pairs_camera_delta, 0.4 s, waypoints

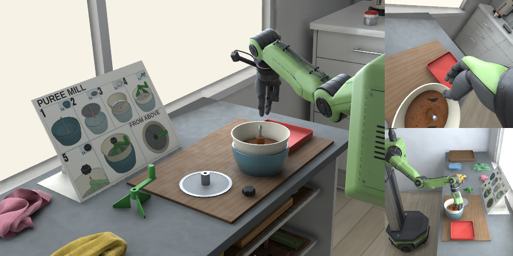R 205 -51 1626, -3 98 20, 32 -18 93, 24, tips 15 27 124, 23 66 126, 6 66 125, -10 40 66. Base. Camera 764, -5 -92 -40

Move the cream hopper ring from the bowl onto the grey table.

position x=+14 y=+8 z=+10 rotation rx=-0.4 ry=+2.4 rz=+0.8 grip=+1 thumb thumb_x=+0 thumb_y=+0 thumb_z=+0 index index_x=-1 index_y=+1 index_z=+0 middle middle_x=+0 middle_y=+0 middle_z=+0 ring ring_x=+0 ring_y=+0 ring_z=+0 | base forward=+0 left=+0 turn_left=+0.0
